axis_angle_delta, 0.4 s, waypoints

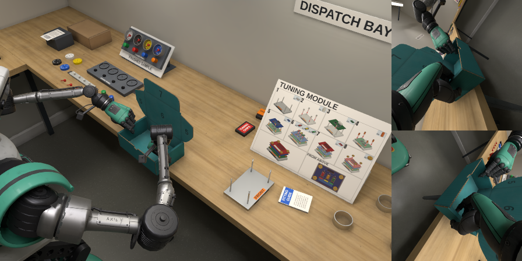R 517 -121 923, 34 -24 -91, 2 97 -25, 10, tips 16 32 123, 15 69 125, 6 44 70, -10 41 63, -22 40 56. L 526 97 925, 35 -25 -90, 0 96 -26, 0, tips 14 -37 122, 16 -57 123, 7 -46 63, -10 -43 56, -22 -42 51. Base. Camera -51 -802 1886, 54 50 -68, 68 -73 0

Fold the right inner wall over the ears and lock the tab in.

right position: 0.2 -0.3 0.9; rotation: 1.00 0.01 0.00 15.7; gripper: 0.4; thumb: 0.0 0.2 0.0; index: 0.1 -0.7 -0.1; middle: 0.0 0.0 0.0; ring: 0.0 0.0 0.0; little: 0.1 0.0 -0.1
left position: 0.0 -0.1 -1.0; rotation: 0.54 0.81 -0.23 0.7; thumb: 0.2 -1.1 -0.3; index: 0.1 1.0 -0.4; middle: 0.0 0.1 0.0; ring: 0.0 0.0 0.0; little: 0.0 0.0 0.0
